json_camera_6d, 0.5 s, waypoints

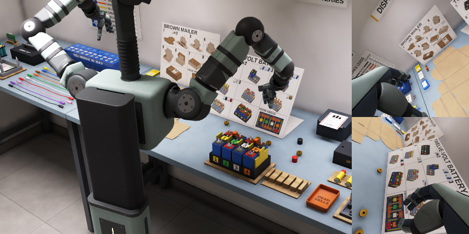R 369 -54 1881, 5 86 51, -17 -49 85, 24, tips 12 21 104, 20 57 105, 5 58 105, -8 34 55. L -301 -354 2028, 5 87 50, -44 47 -77, 81, tips 13 10 103, 18 -89 104, 3 -89 105, -11 -90 102. Base. Camera 1087, -6 -87 -50
{"right": {"position": [0.369, -0.054, 1.881], "rotation": [-0.985, 0.125, -0.122, -0.169, -0.492, 0.854], "gripper": 0.024, "thumb": [0.012, 0.021, 0.104], "index": [0.020, 0.057, 0.105], "middle": [0.005, 0.058, 0.105], "ring": [-0.008, 0.034, 0.055]}, "left": {"position": [-0.301, -0.354, 2.028], "rotation": [0.896, 0.178, -0.407, -0.441, 0.466, -0.767], "gripper": 0.081, "thumb": [0.013, 0.010, 0.103], "index": [0.018, -0.089, 0.104], "middle": [0.003, -0.089, 0.105], "ring": [-0.011, -0.090, 0.102]}, "base": [0.000, 0.000, 0.000]}

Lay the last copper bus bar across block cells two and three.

{"right": {"position": [0.367, -0.054, 1.881], "rotation": [-0.985, 0.126, -0.122, -0.168, -0.491, 0.855], "gripper": 0.024, "thumb": [0.012, 0.020, 0.104], "index": [0.020, 0.058, 0.105], "middle": [0.005, 0.057, 0.105], "ring": [-0.008, 0.034, 0.055]}, "left": {"position": [-0.303, -0.354, 2.028], "rotation": [0.896, 0.178, -0.408, -0.442, 0.468, -0.766], "gripper": 0.081, "thumb": [0.013, 0.010, 0.103], "index": [0.018, -0.089, 0.104], "middle": [0.003, -0.089, 0.105], "ring": [-0.011, -0.090, 0.102]}, "base": [0.062, 0.110, 0.295]}
